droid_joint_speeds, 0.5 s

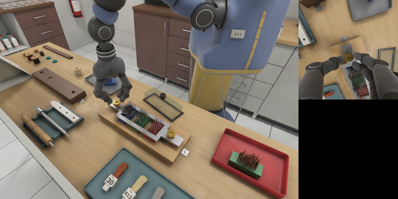R joints -5 121 -2 114 -69 24 -3, 547 -643 90, 0 0 -100, -54 84 0, 24, tips 0 -25 176, 15 23 178, -15 22 178. Torso joints 496. Base. Camera 1036 -486 512, -75 -3 -66, -3 100 -1

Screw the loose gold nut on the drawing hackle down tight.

[0.00, 0.00, 0.00, 0.00, 0.00, 0.00, 0.00, 0.80, 0.000, -0.004, 0.002, 0.000, 0.002, 0.000, 0.000, 0.005, 0.000, 0.000, 0.000, 0.000, 0.000]
